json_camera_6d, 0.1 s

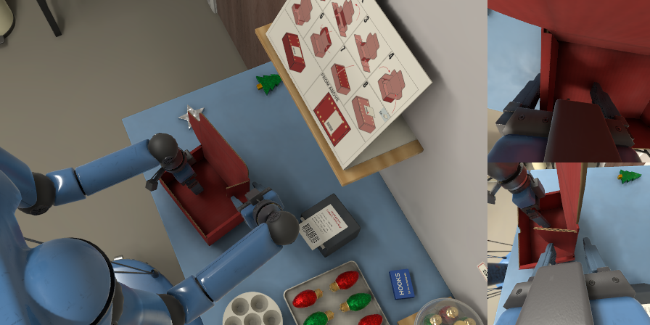R 7 83 1441, -35 -28 90, 82 -55 15, 55. L -157 41 1605, 19 34 92, 58 72 -39, 93. Base. Camera 1479, -3 -43 -90
{"right": {"position": [0.007, 0.083, 1.441], "rotation": [-0.448, -0.790, -0.419, 0.822, -0.548, 0.153], "gripper": 0.055}, "left": {"position": [-0.157, 0.041, 1.605], "rotation": [0.792, -0.608, 0.059, 0.579, 0.718, -0.387], "gripper": 0.093}, "base": [0.000, 0.000, 0.000]}

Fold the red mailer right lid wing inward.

{"right": {"position": [0.021, 0.108, 1.433], "rotation": [-0.481, -0.815, -0.325, 0.847, -0.527, 0.069], "gripper": 0.084}, "left": {"position": [-0.160, 0.034, 1.593], "rotation": [0.790, -0.610, 0.062, 0.587, 0.724, -0.362], "gripper": 0.094}, "base": [0.000, 0.000, 0.000]}
